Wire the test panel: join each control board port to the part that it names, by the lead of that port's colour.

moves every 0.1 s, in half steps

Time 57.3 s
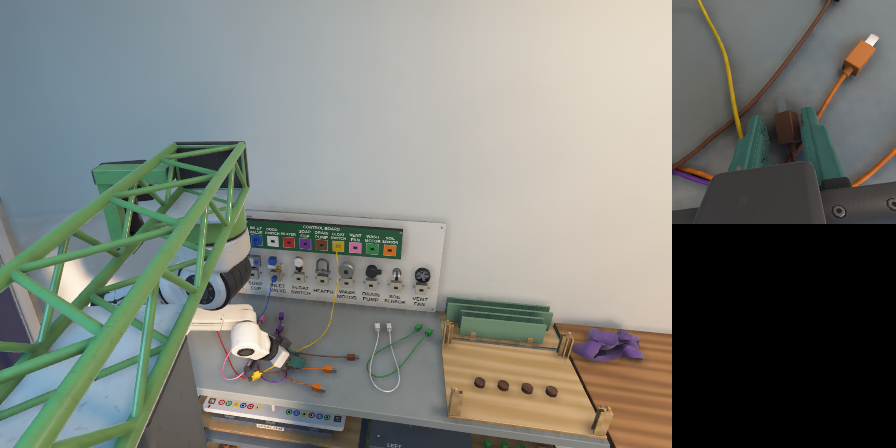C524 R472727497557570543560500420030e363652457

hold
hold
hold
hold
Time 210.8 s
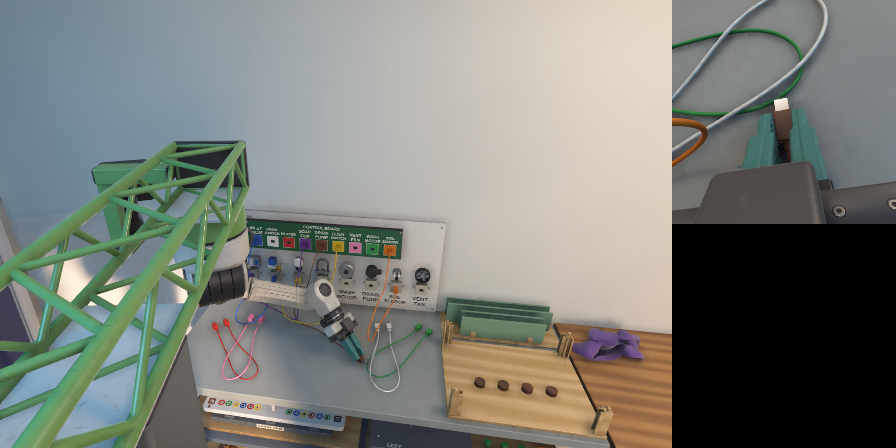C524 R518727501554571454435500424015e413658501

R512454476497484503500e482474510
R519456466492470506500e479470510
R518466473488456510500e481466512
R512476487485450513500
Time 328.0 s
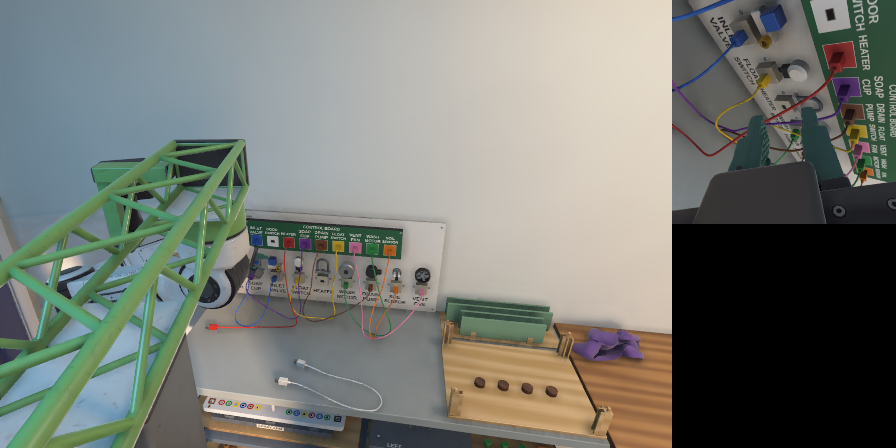C524 R440667543538553576529415544030e352629450

R468520467457468531500e512450577
R461526466454468531500e521450583
R454532465447470533500e526466580
R447538463442474533500e527494567
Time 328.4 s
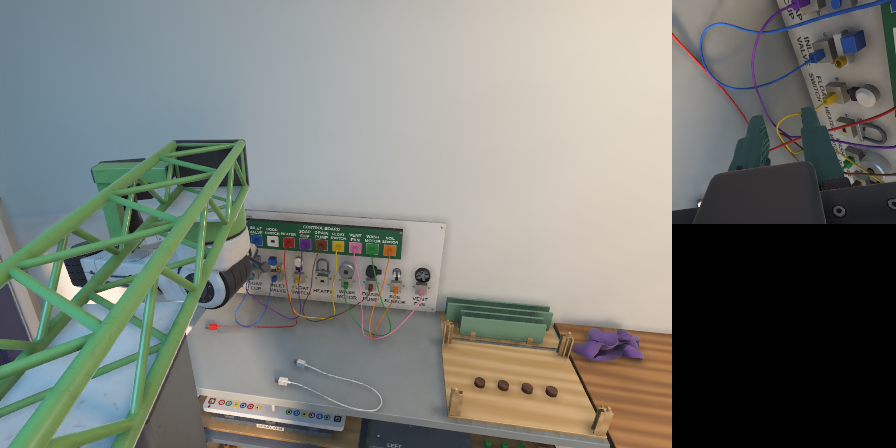C524 R432672535503583556531446578030e355621465

R440548462440482531500e527500553
R430558464440490529500e518488539
R420568474447502527500
R415578485458514524500
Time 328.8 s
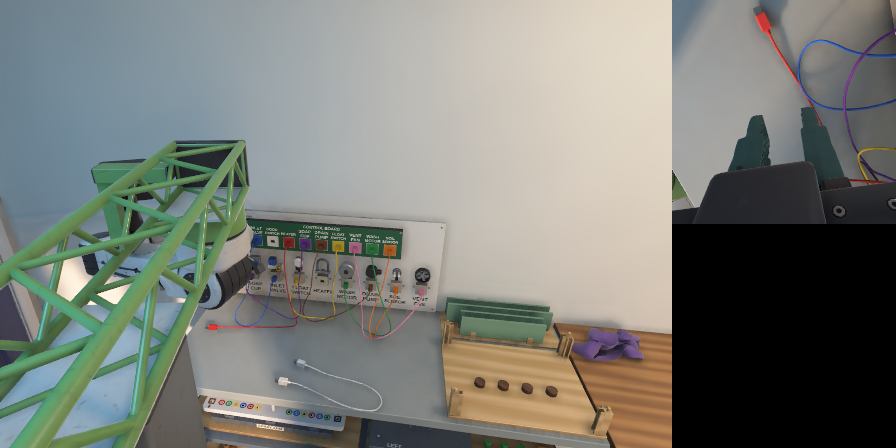C524 R417684528481596518532489594030e359620473

R417588509478520520500
R425592533496520518500e503520497
R439590550505514513500e507524504
R456582555507508507500
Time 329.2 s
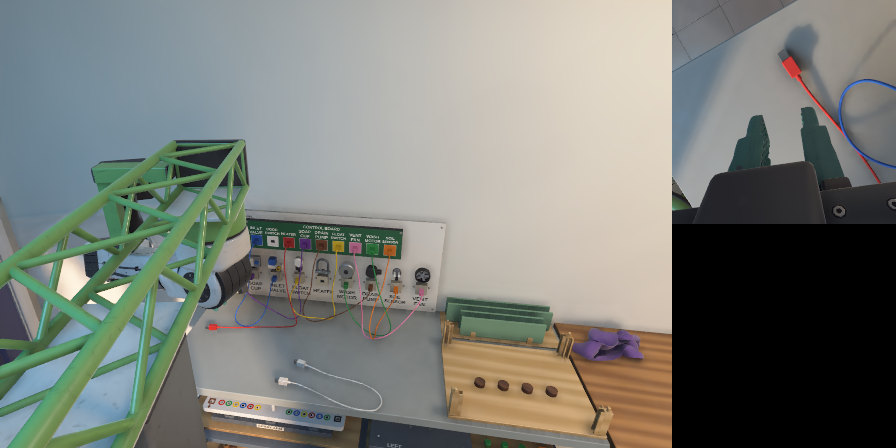C524 R401703533470595513545502589030e360623472

R474564542
R488542524504502501500
R497520511
R500506506503500500500
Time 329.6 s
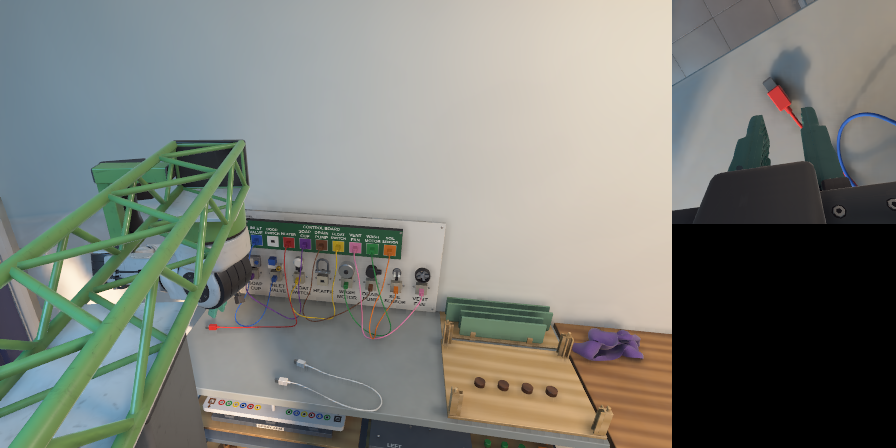C524 R398713539469594515546501589030e362629474

hold
R500498500
hold
hold
R494508500503496508504
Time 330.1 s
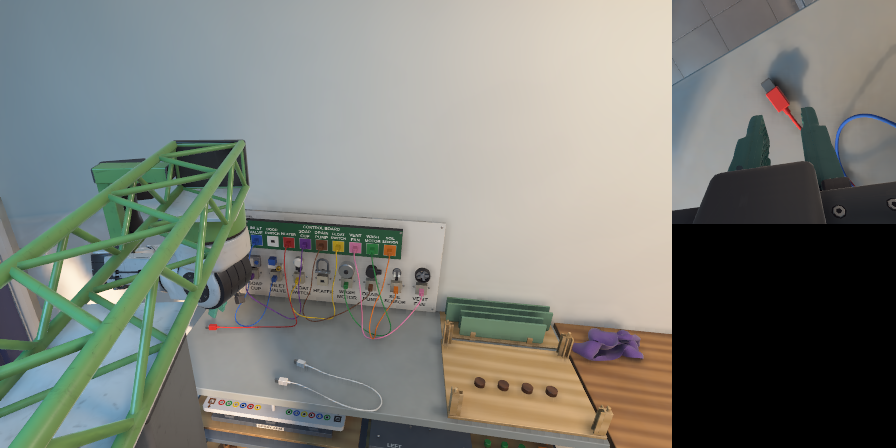C524 R398713539469594516546500589030e362629474

R489520500508492518500
R483534500512490531500
R480542501517486541500e538524544
R484546502520484543500
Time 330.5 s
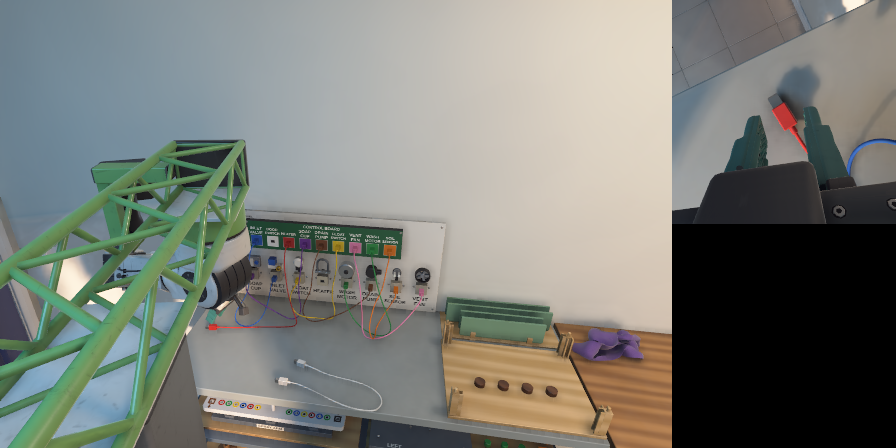C524 R394720539450584520539501592034e367633479

R490544502520486540500
R494534500513492526500
R497522500503498511466
R499510499
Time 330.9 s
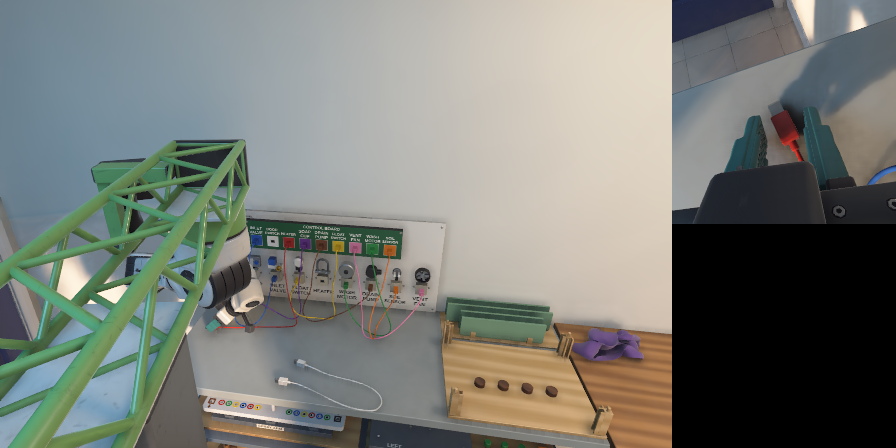C524 R392727540433571524533500594034e375640485

R501502499500500500500
hold
R500500500
hold
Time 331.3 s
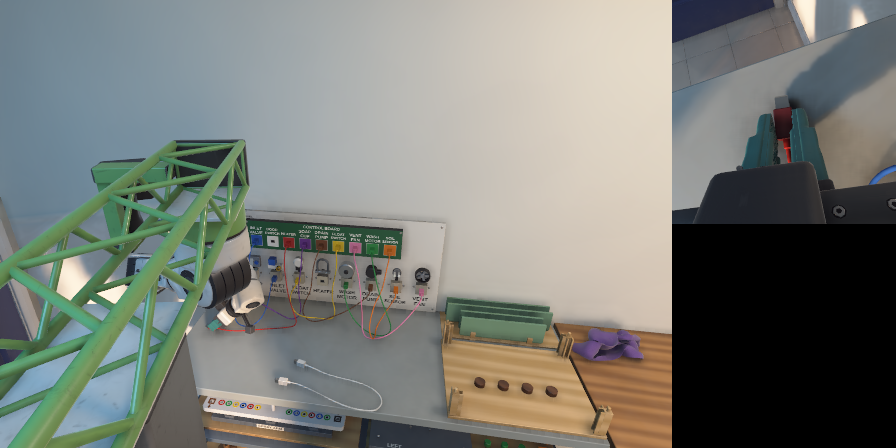C524 R393728540433570524533500594015e375641485

hold
hold
hold
R503484494
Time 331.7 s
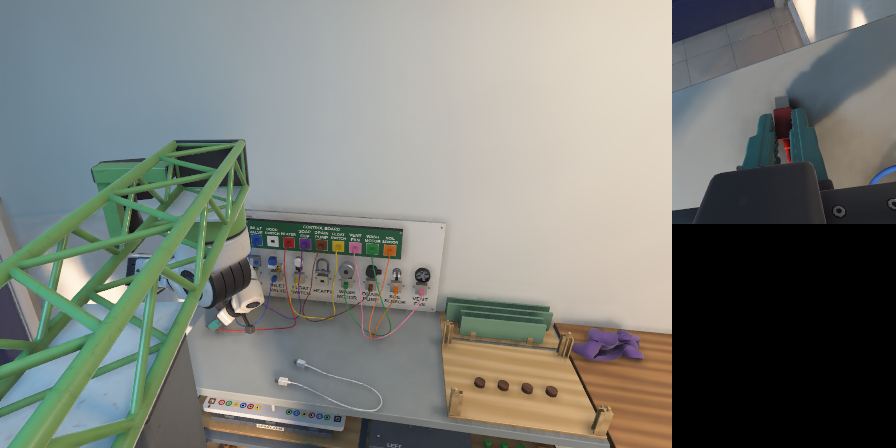C524 R393728540433570524533500594015e375641485

R507464484e486476498
R516436468497506494500e473456491
R530420454493516490500e461446480
R549422439488528483500e458444471
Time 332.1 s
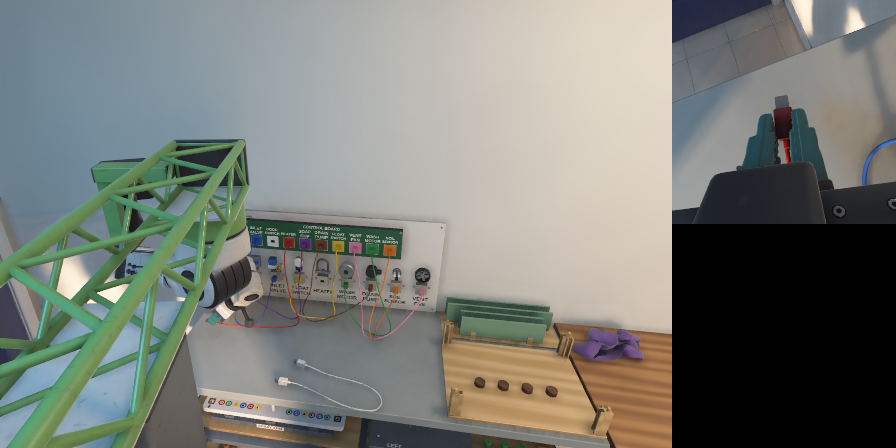C524 R395718535436573525536500593015e369633483

R569436427484536479500e462446473
R581446423482540475500e471452475
R588454424482542475500
R601466436482542475500
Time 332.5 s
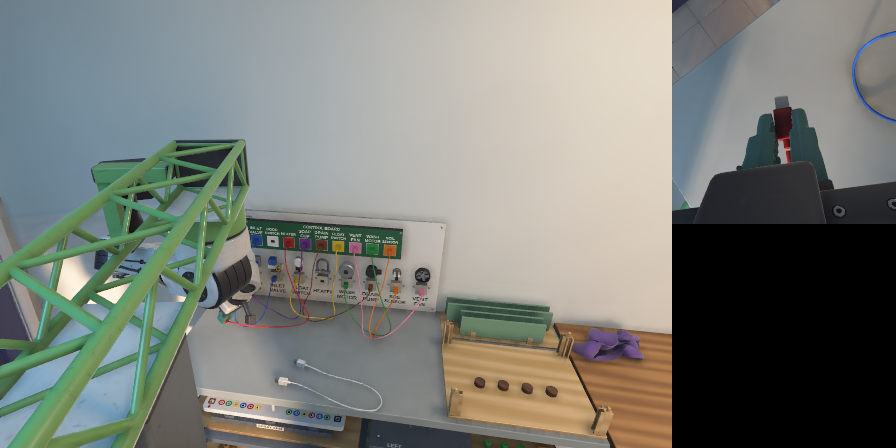C524 R412704518459585531563502578015e363623477

R613478450482544478500e510498518
R621486460487548485500e532502547
R621488463493554493500e551504568
R622488467496556496500e567510574
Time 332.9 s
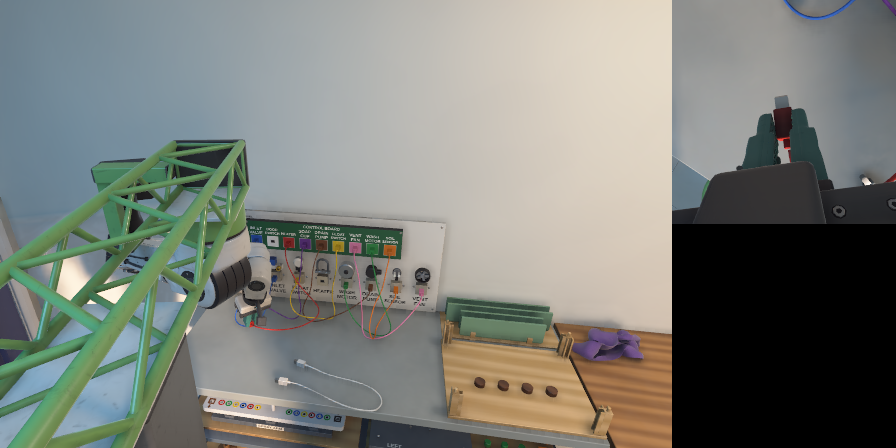C524 R437700509480592534586500551015e369623486

R624490474497556497500e577512578
R623494487500554500500e590514580
R623498501506552500500e600512575
R612498518511548500500e592502562
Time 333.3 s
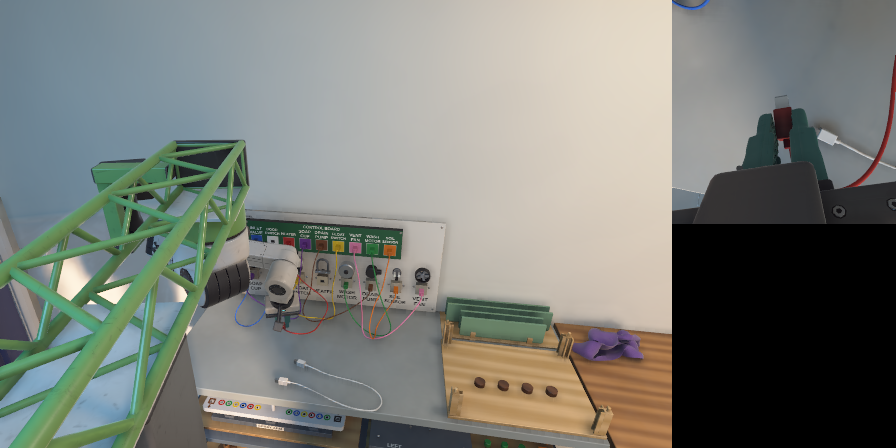C524 R462699506494592539599500514015e388626503

R597498531514542500500e576496547
R566500535513530501500e549494530
R536500529508520500500e523490513
R513500515
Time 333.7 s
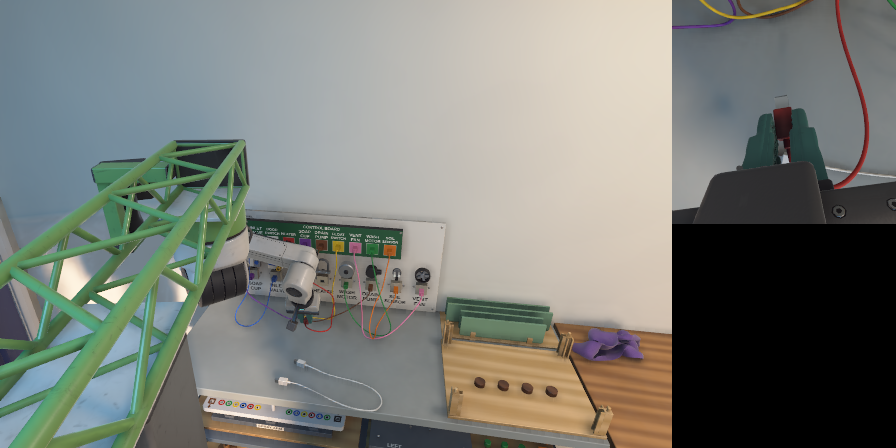C524 R477699512504588547600501490015e399624510

R503498506
hold
hold
hold
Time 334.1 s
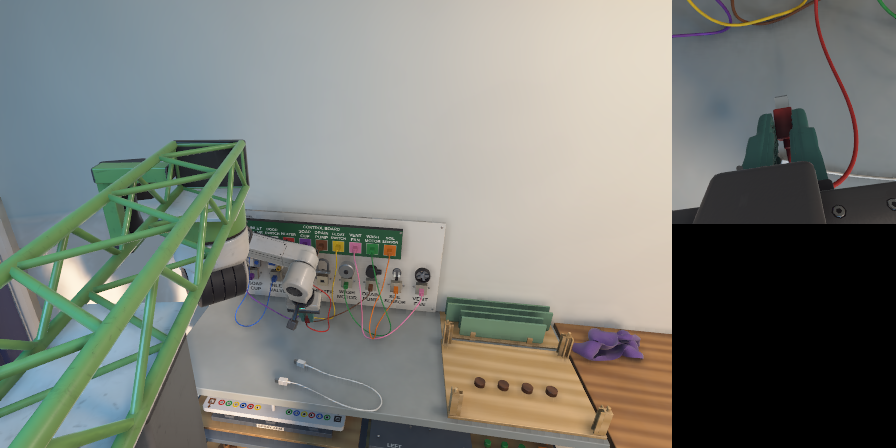C524 R478699513505588547599500489015e399624510

hold
R497508509503502500500
R496518521507502498500
R496528545513504498500
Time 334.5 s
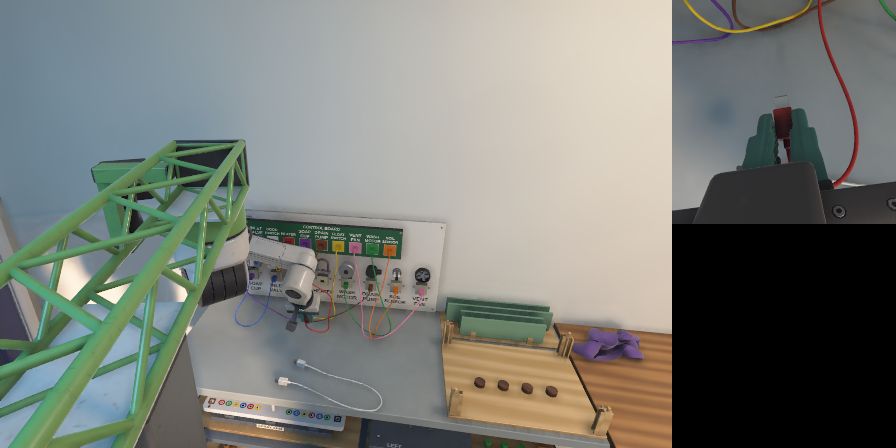C524 R478701516506586550599500488015e398625509

R496532565518506498500e491504495
R501522581520506497500e496494499
R510508589520506497500e503492503
R515502592518504498500e509498505
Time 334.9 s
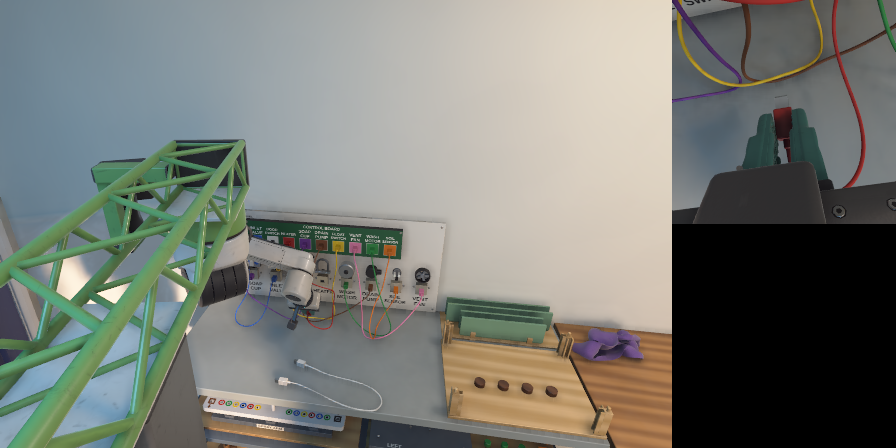C524 R478706533510578561599500484015e398624509

R517500593518500498500e514500508
R518496591517500497500e517500508
R521492589515500495500e519498509
R519492582510500498500e520496511
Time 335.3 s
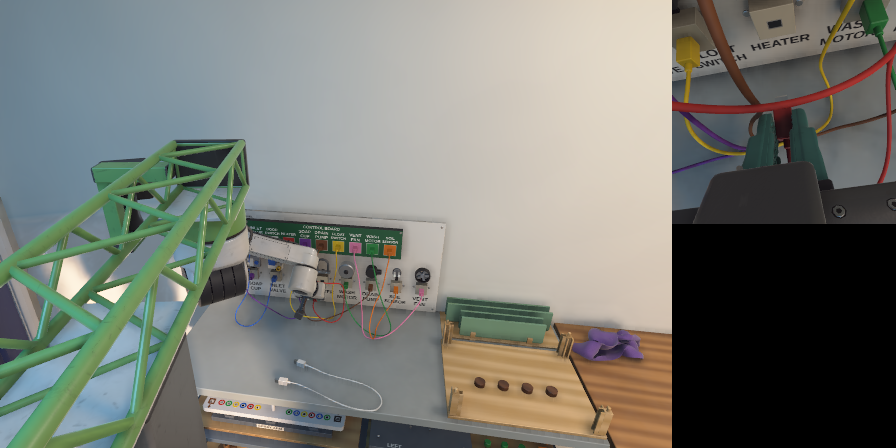C524 R482705553511571570599500484015e401624511

R516490573e522490512
R514492560e517488511
R510494548e514492508
R508496532e511496505
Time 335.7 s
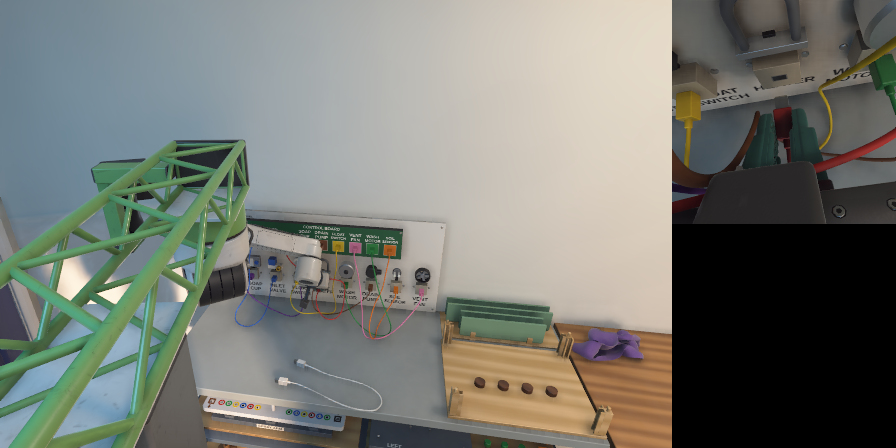C524 R485704565511570570599501484015e406623513

R505496518e506498503
R502498507e501498501
Re500500500
hold
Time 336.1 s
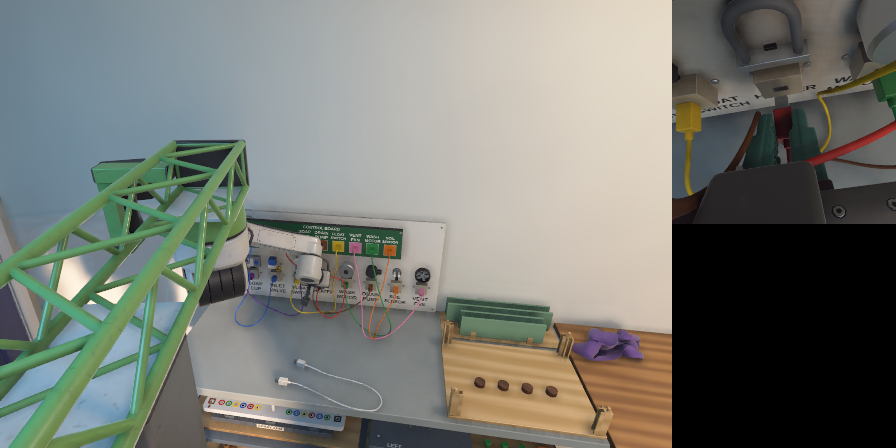C524 R485704567511570570599500484015e407622513

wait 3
R501498501501500499500
R502498504501502499500
R502500507
R502500510
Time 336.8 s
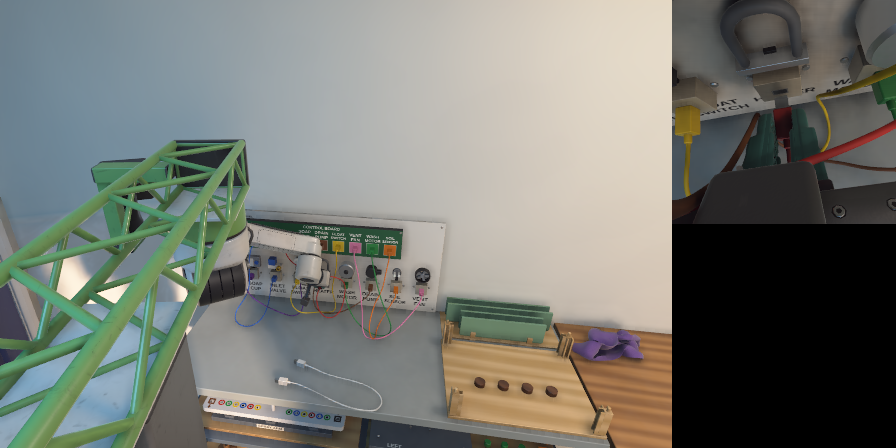C524 R486704567512570571599500483015e406622513

R503498511
R502498513
R500498511
R502498513
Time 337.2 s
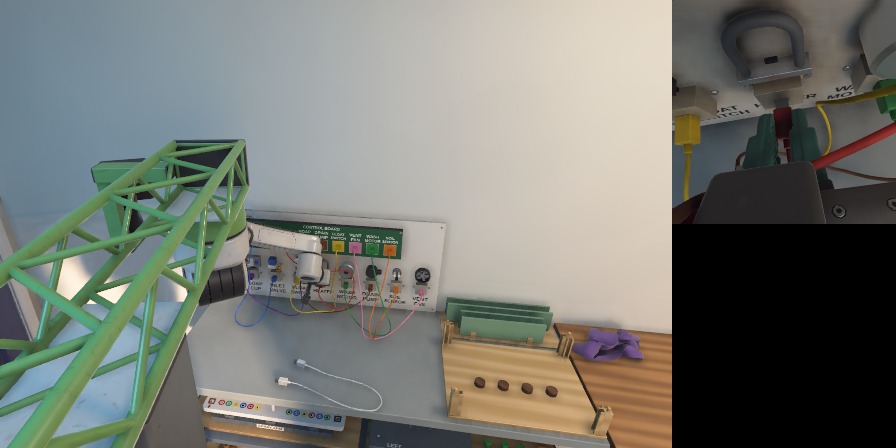C524 R486704569512570570599500483015e407622514

R502498516
R503500517
R503500517e507496504
R502500521e510498504
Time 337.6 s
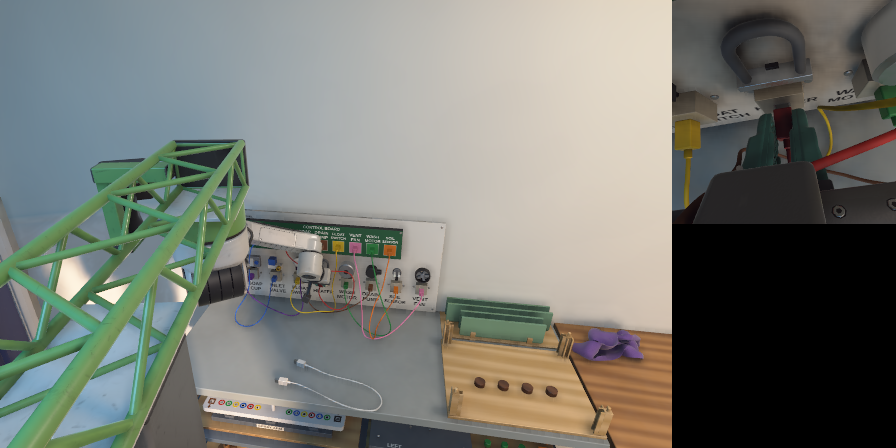C524 R486703571512571570599500483015e408622514

R504500525e510498504
R504500528
R504500528504500498500
R504498528
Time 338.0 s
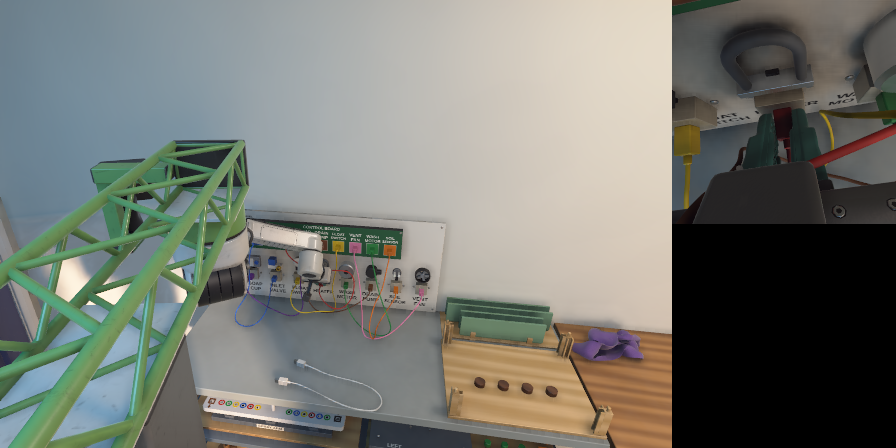C524 R487704572512571569599500483015e409621514

R504498531
R501500501500500500500
R500498503504500498500
hold
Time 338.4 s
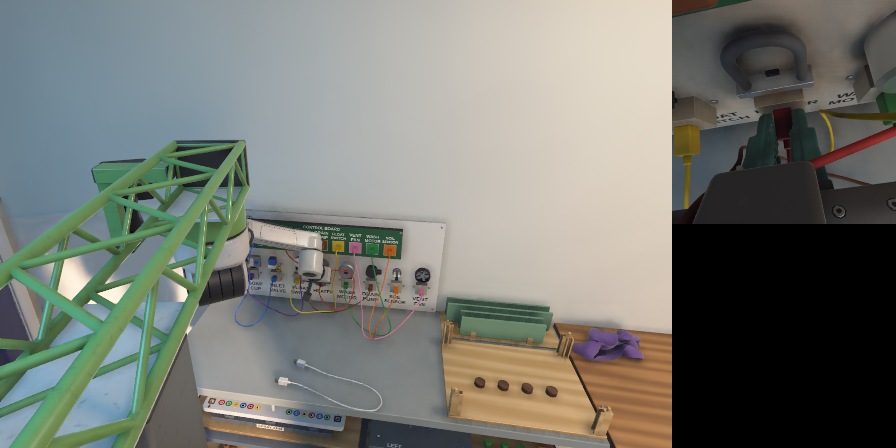C524 R487704572512572569599500484014e408622514

hold
hold
hold
R500498500506500500500
R500498497
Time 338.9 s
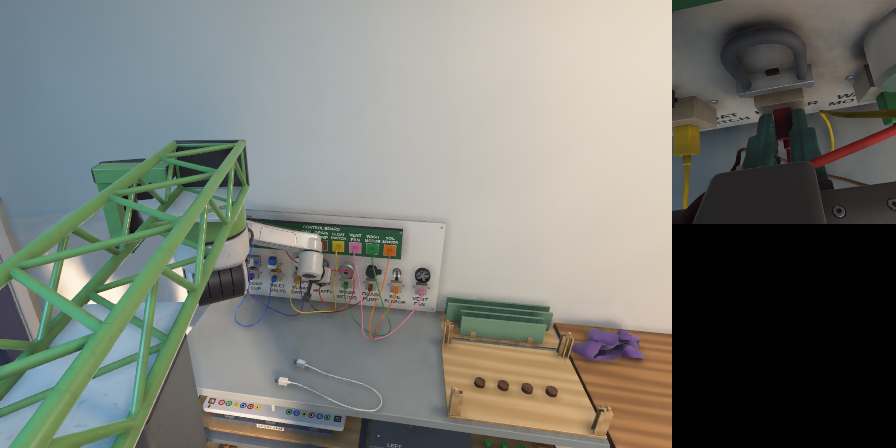C524 R487704572512571570599500483014e408622514

hold
hold
hold
R500496497501500499515
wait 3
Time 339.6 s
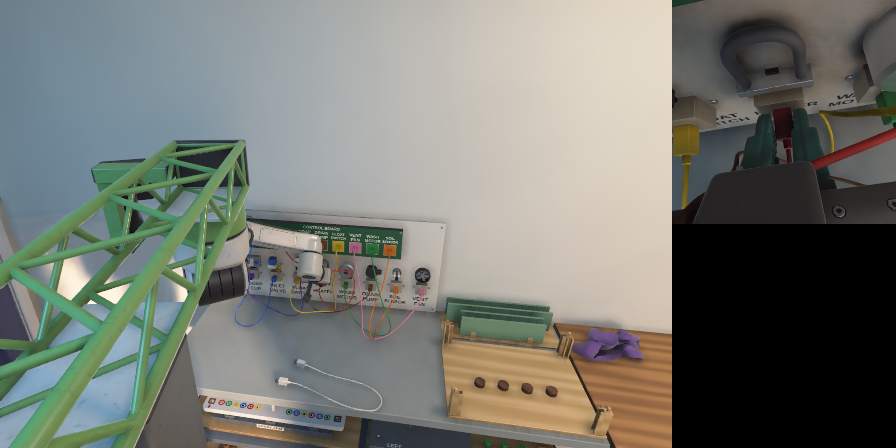C524 R487704572512570571599500483021e408623514

hold
hold
hold
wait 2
R497492486
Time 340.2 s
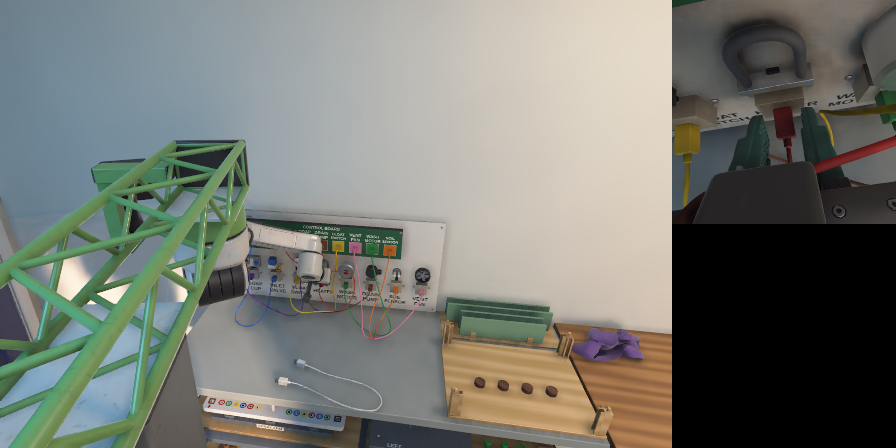C524 R486703571512569571599500483029e408623514

R493484466e486484498
R484474438499500499500
R476472414493498496500
R471482409478492485500e440492473
